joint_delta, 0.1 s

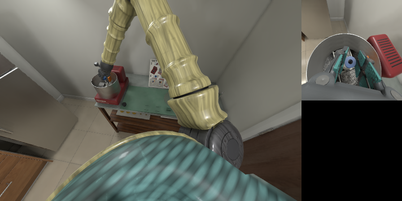R joints 127 12 14 98 26 13 133, 929 -179 274, 66 12 -74, 19 -98 1, 30. Torso joints 799. Base. Head -39 52. Camera 108 -48 840, 47 -39 -79, -64 -77 0

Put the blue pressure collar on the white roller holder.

R495503503500498506499470 B500500500
